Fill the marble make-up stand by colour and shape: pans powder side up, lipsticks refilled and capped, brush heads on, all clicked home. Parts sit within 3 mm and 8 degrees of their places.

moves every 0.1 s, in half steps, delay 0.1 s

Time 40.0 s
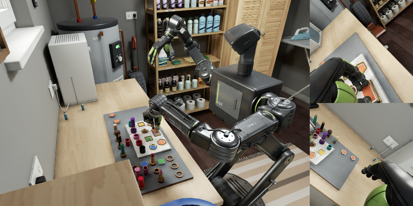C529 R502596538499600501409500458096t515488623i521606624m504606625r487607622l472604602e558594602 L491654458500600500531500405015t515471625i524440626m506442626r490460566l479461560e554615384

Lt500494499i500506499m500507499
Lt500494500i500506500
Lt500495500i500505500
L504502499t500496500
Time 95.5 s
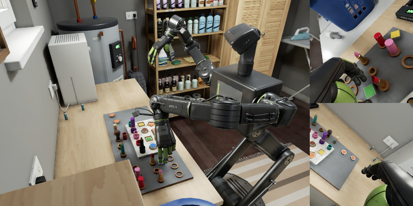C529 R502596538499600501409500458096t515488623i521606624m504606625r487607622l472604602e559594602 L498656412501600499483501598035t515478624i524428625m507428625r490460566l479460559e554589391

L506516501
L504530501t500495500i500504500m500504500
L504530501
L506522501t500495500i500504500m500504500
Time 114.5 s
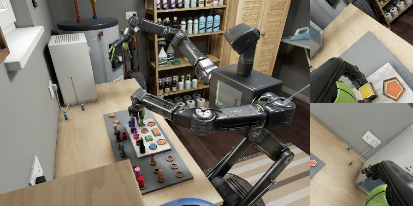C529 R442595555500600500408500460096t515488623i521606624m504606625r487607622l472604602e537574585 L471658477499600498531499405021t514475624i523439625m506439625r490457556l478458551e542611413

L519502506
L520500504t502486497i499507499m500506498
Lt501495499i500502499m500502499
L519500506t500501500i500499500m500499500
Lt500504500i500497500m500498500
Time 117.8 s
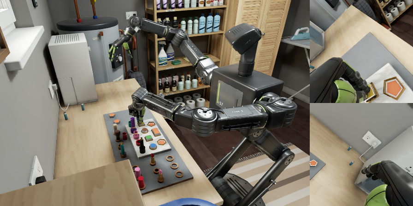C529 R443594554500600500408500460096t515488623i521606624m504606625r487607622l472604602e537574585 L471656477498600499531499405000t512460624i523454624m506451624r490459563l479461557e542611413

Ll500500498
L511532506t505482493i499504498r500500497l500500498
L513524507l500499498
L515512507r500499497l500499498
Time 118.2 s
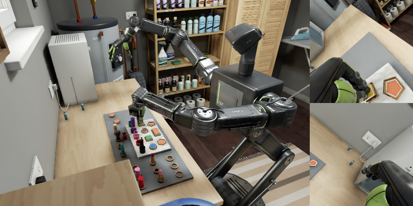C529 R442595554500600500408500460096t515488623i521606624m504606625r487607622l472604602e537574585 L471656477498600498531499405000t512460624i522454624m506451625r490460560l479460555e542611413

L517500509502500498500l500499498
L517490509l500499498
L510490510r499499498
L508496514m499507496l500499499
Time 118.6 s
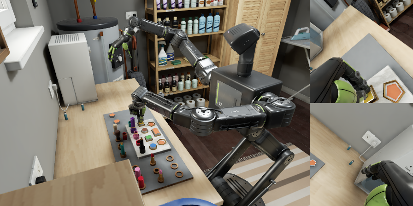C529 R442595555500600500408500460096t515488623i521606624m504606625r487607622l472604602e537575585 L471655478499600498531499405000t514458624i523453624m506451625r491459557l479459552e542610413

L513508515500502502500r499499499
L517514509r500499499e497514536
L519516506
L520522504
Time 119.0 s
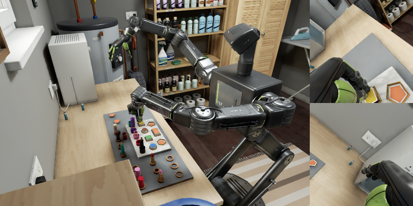C529 R442594555500600500408500460096t515488623i521606624m504606625r487607622l472604602e538574586 L470656479499600499533499405000t514458624i523453624m506451625r490458556l478458551e542610414

L518528499
L519532498
hold
hold
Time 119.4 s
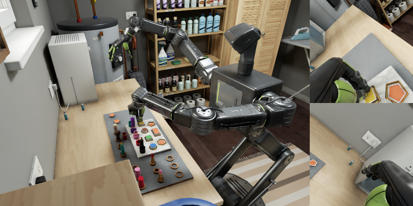C529 R442595555500600500408500460096t515488623i521606624m504606625r487607622l472604602e537574585 L470656479497600499532500405000t513456623i523453624m506450625r490457556l478458551e542610413

L517532497498500498500
hold
hold
L516522501
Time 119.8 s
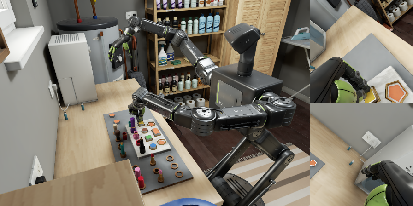C529 R442595555500600500408500460096t515488623i521606624m504606625r487607622l472604602e537574585 L470656479497600500532501405000t513456623i523453624m506450625r490457556l478458551e542611413

L515510505
L517498507
L518484510
L521468498500498500500
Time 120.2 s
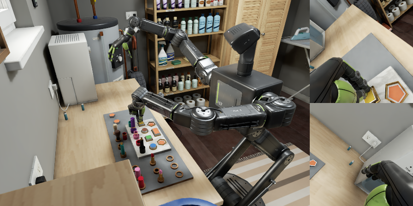C529 R442595554500600500408500460096t515488623i521606624m504606625r487607622l472604602e537574585 L471656479498600499532499405000t514457623i523453624m506450625r490457556l478458551e542610413

L524458480500494502500t503485494
L534456452500484502500e509482463
L546460431500476500500e523478433
L552462418500474500500
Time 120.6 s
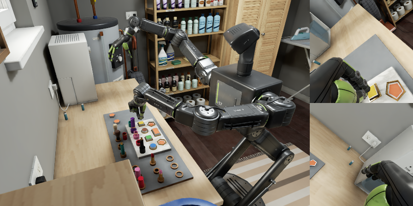C529 R442595555500600500408500460096t515488623i521606624m504606625r487607622l472604602e538574585 L473648473499600499540500408000t514457623i523452624m506450625r490457556l478458551e544605405

L549464414498474500500
L546466411498474500500t503489496i499504498m500506497r500499499l500499499
L545466413500474500500t502498499i500499500m500501499l500499498e542492439
L547466413500474500500t502499500m500501500r500500501l500500501e546490444
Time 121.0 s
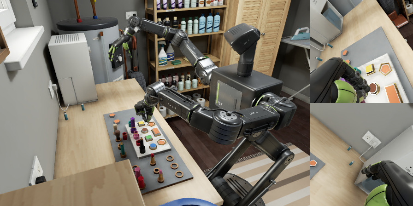C529 R442595554500600500408500460096t515488623i521606624m504606625r487607622l472604602e538574585 L483640455499600498557500418000t514457623i523452624m506450625r490457555l478458551e555598384

L548466411500474500500t502499499r500501503l501502503e546492450
L548466411500474500500m500501500r500501504
L548466411500474498500r500501503l501501503
L548466411498474498500r500501502
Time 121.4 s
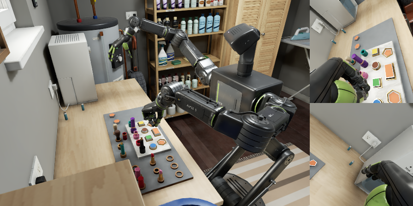C529 R442595554500600500408500460096t515488623i521606624m504606625r487607622l472604602e537575585 L493632435498600499573501431000t514459623i524451625m506450625r490458558l478459553e571592369

L548466411498476500500e547500468
L548464411500476500500e548498473
L548464411500474500500r500500501l500501501
L548466411500474498500m500502499
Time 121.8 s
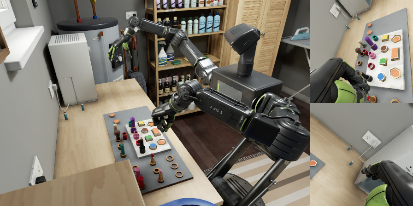C529 R442595554500600500408500460096t515488623i521606624m504606625r487607622l472604602e537575585 L503624415498600499585501447000t514459623i524451625m506450625r490459560l479459554e588590359

L547466413500474498500
L547466413500474500500t502497499
L548464411498474500500e532500492
L548466411498476500500
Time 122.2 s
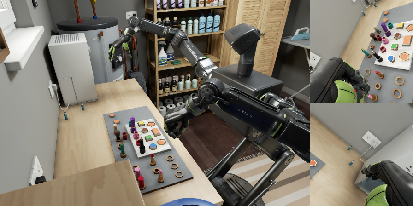C529 R442595554500600500408500460096t515488623i521606624m504606625r487607622l472604602e537575585 L512617396499600499594501465000t514459623i524451625m506450625r490459561l478460555e603591353

L547464413500476500500
L548466411500474500500
L548466411500474500500
L547466413500474500500
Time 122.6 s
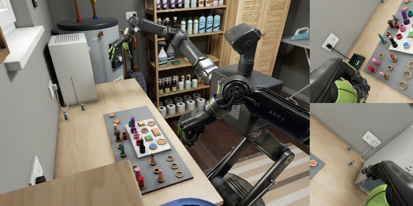C529 R442595554500600500408500460096t515488623i521606624m504606625r487607622l472604602e537575585 L522609376499600499599501484000t515459623i524451625m506450625r490459561l478460555e616592351

L547464413500474500500e500492502
L547464413500474500500e495488503
L547466413500476500500e487486504
L547466415500476498500
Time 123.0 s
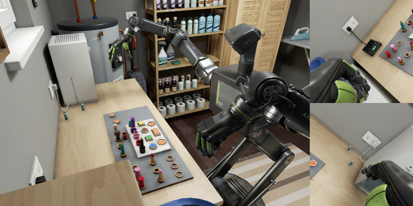C529 R442595554500600500408500460096t515488623i521606624m504606625r487607622l472604602e537575585 L532601356499600499600501504000t515459623i524451625m506450625r490459561l478460555e625593351

L544466421500476500500
L535474437498480500500
L524484458498488500500
L514492482500494500500
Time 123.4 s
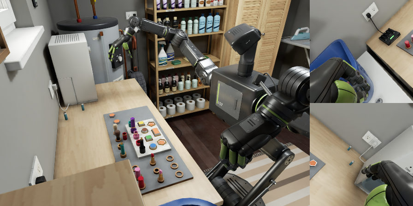C529 R442595554500600500408500460096t515488623i521606624m504606625r487607622l472604602e537575585 L541594338500600499598500521000t515459623i524451625m506450625r490459561l478460555e628593351

hold
hold
hold
hold
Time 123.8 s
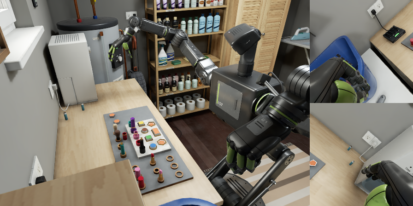C529 R442595554500600500408500460096t515488623i521606624m504606625r487607622l472604602e537575585 L542593336500600499597500524000t515459623i524451625m506450625r490459561l478460555e628592351

Ri501500500r500492501l500499501
Ri502500500m501500500r500462496l502480507
Rm502500500r502437471l505448499
Ri502500500m502500500r502445450l507437471
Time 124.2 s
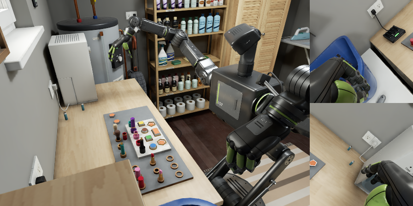C529 R442595554500600500408500460096t515488623i522605624m504606625r487582621l473593607e537575585 L542593336500600499597500524000t515459623i524451625m506450625r490459561l478460555e628592351

Rr502472451l505457452
Rr501495472
Rl501500484
Rr500501497l501500498
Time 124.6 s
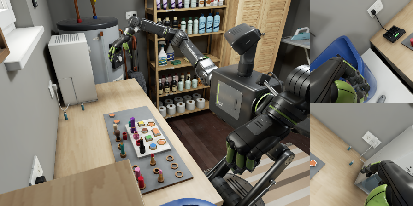C529 R442595554500600500408500460096t515488623i524605624m506606625r490540569l478538563e537575585 L542593336500600499597500524000t515459623i524451625m506450625r490459561l478460555e628592351

Rr500500498l501500498 Li500501500
R511502508500502502500l500501497
R511500514498502502500
R512500521495504503500
R511500527493506505500
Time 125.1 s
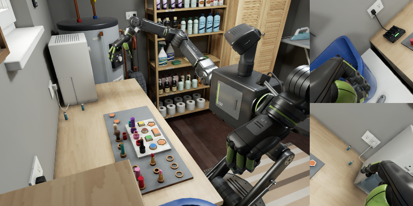C529 R442595555499600499408499461096t515488623i524605624m506606625r490540566l479539560e538575586 L542593336500600499597500524000t515459623i524451625m506450625r490459561l478460555e628592351

R512502535493508507500e483492484
R513504539490508508500e488492489
R514502541488508508500e489498494
R516504544484510509500e490506498
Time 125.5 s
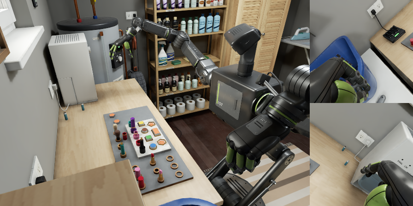C529 R442595561494600493407492465096t515488623i524605624m506606625r490540566l479539560e541579590 L542593336500600499597500524000t515459623i524451625m506450625r490459561l478460555e628592351

R516504546482510511500e494510501
R516506544481510513500e497512504
R517504540479508514500e497516506
R517508536477508516500e497520507
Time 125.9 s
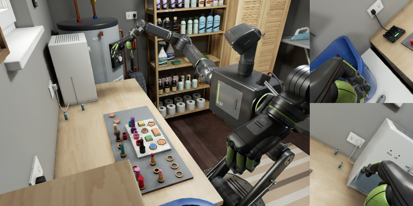C529 R442597570486597481405481473096t515488623i524605624m506606625r490540566l479539560e545586595 L542593336500600499597500524000t515459623i524451625m506450625r490459561l478460555e628592351

R515512527475506513500e499518504
R515520515475504512500e493516503
R511540504480504506500e484526501
R510574492485500495500e466546497
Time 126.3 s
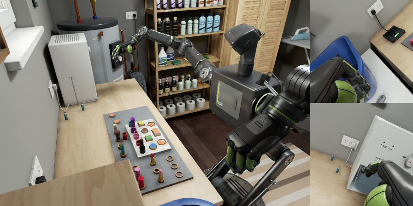C529 R441604574480592465406473481096t515488623i524605624m506606625r490540566l479539560e549594599 L542593336500600499597500524000t515459623i524451625m506450625r490459561l478460555e628592351

R509568473485494495500e452566495
R506562460486492497500e445576491
R503570442489488492500e430582480
R496562426491484492500
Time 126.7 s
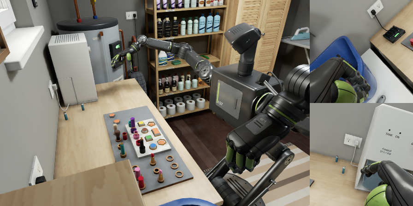C529 R439617570483587453405473484096t515488623i524605624m506606625r490540566l479539560e548601601 L542593336500600499597500524000t515459623i524451625m506450625r490459561l478460555e628592351

R494556417493482493500
R493544409497482495500e403590453
R495528401498480498500e403576443
R496510395502478500500e401556434
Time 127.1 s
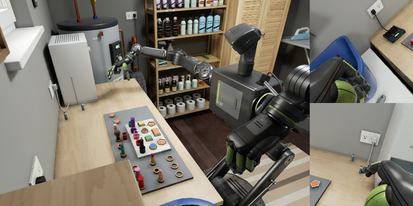C529 R435627552494585448406477473096t515488623i524605624m506606625r490540566l479539560e537612597 L542593336500600499597500524000t515459623i524451625m506450625r490459561l478460555e628592351

R496500393506478501500e400538426
R500490396510478502500e403524420
R505486403514480503500e410508419
R507484412518480503500e421492422
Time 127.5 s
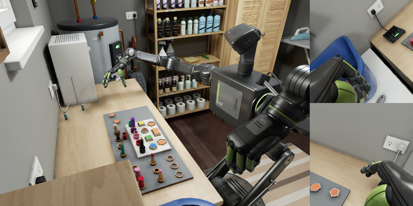C529 R434627528503587452412479456096t515488623i524605624m506606625r490540566l479539560e524618589 L542593336500600499597500524000t515459623i524451625m506450625r490459561l478460555e628592351

R511482423519480506500e425480422
R513480433521482506500e431478424
R515480446524486505500e440472423 Le463488501
R515480456526488505500e447466427
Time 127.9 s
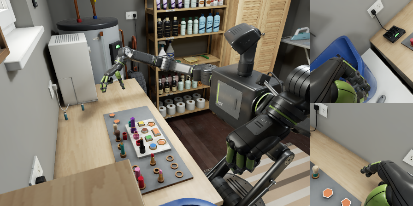C529 R435623511507594467421485441096t515488623i524605624m506606625r490540566l479539560e515613579 L542593336500600499597500524000t515459623i524451625m506450625r490459561l478460555e629592351

R513478466525490507500e451466427
R511478474521492506500e456470430
R510480480519494506500e464472436
R511482486517496505500e467468441
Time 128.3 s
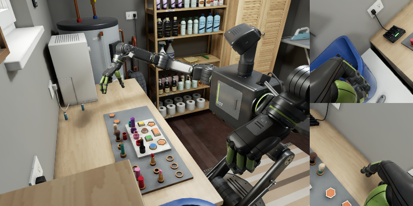C529 R437619504504599486426494433096t515488623i524605624m506606625r490540566l479539560e510606572 L542593336500600499597500524000t515459623i524451625m506450625r490459561l478460555e629592352

R510484492515496505500
R507488493511498504500
R507492497507498503500
R506496499504498501500
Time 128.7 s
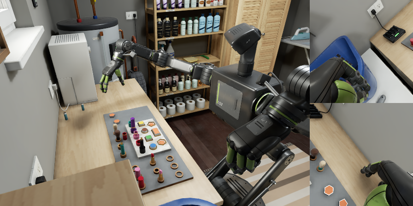C529 R438615501501600498427499431096t515488623i524605624m506606625r490540566l479539560e508601569 L542593336500600499597500524000t515459623i524451625m506450625r490459561l478460555e629592351

hold
hold
hold
R504510499t500511501i500485501m500488500
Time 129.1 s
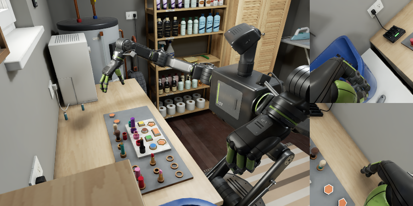C529 R438615501500600500428500431096t515488623i524605624m506606625r490540566l479539560e508601568 L542593336500600499597500524000t515459623i524451625m506450625r490459561l478460555e629592351

R503520494
R503530493t500513501i500487500m500488500
R504538489t500512500i500490500m500488500
R503548486t500513500i500488500m500488500
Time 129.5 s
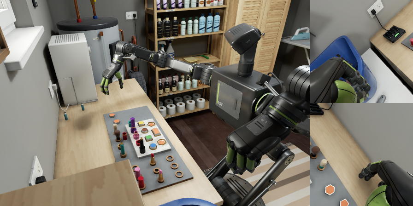C529 R438620500500600500428500431076t515500624i524590625m506594625r490540566l479539560e508602568 L542593336500600499597500524000t515459623i524451625m506450625r490459561l478460555e629592351

R503554484500500502500t500512500i500488500m500488500
R503556482t500511500i500494500m500488500e477516463
R503554482t500504500i500495500m500495500e479514463
R503554484t500503500m500495500
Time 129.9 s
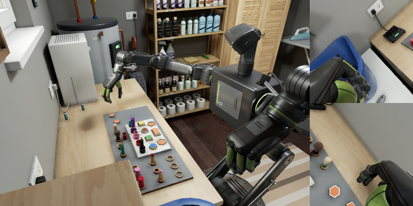C529 R438632495500600500428500431048t515515624i524578625m506578625r490540566l479539560e507606569 L542593336500600499597500524000t515459623i524451625m506450625r490459561l478460555e629592351

R505556485t500503500
R505556485t500501500m500498500
R503556484t500509499i499495499m500495499r500500498l500500498
R503556484t500503500i500498500m500498500r500500499l500500499
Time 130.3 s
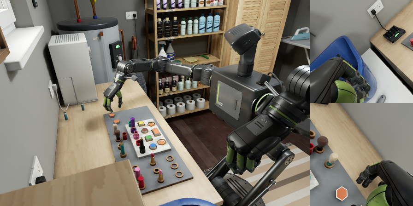C529 R438644491500600500428500431043t515517624i524575626m506575625r490540566l479539560e507610569 L542593336500600499597500524000t515459623i524451625m506450625r490459561l478460555e628592352

R503552486502500502500t500501500i500501500m501500500r500500501
R504548491m500502500r500500501
R505540495t500498500
R504528499m500501500
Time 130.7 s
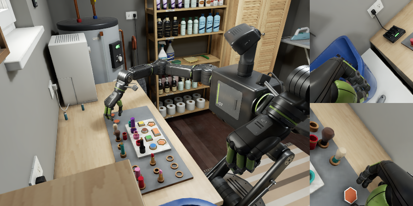C529 R437655488499600501428500431040t515520624i524575625m506574625r490540566l478539559e506614568 L542593336500600499597500524000t515459623i524451625m506450625r490459561l478460555e629592352

R504518503
R504508503
hold
hold
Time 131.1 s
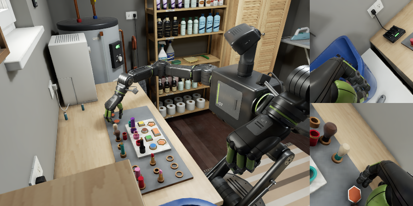C529 R437658488499600500428500430041t515519624i524575625m506575625r490540566l478539559e506616568 L542593336500600499597500524000t515459623i524451625m506450625r490459561l478460555e629592352

hold
hold
R506500503
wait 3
R508508502498498500500
R510516500t500505500i500495500m500495500
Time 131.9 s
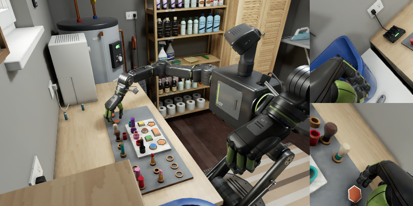C529 R438658488499600500428500430041t515519624i524575625m506575625r490540566l478539559e506616568 L542593336500600499597500524000t515459623i524451625m506450625r490459561l478460555e629592352

R510514500
R506506501t500505500i500495500m500495500
R504502503t500504500i500495500m500495500
R504502503t500504500i500495500m500495500
